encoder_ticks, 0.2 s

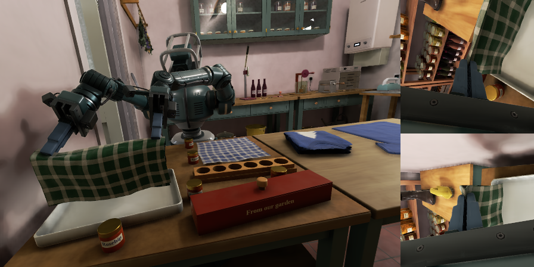R joints 111 13 -121 39 -92 51 -72, 783 -234 998, 76 -19 -62, -65 -34 -68, 2. L joints 115 -9 -123 44 -94 52 -12, 726 -26 995, 81 2 -58, -56 -25 -79, 2. Torso joints 235. Base. Camera 1139 88 1105, -97 -3 -26, 0 100 -8
3314,2198,672,2491,1002,2624,1223,2,3356,1948,648,2551,979,2637,1907,2,235,0,0,2048

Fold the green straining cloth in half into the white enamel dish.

3303,2205,661,2508,987,2607,1248,0,3347,1953,635,2573,961,2625,1938,5,235,0,0,2048
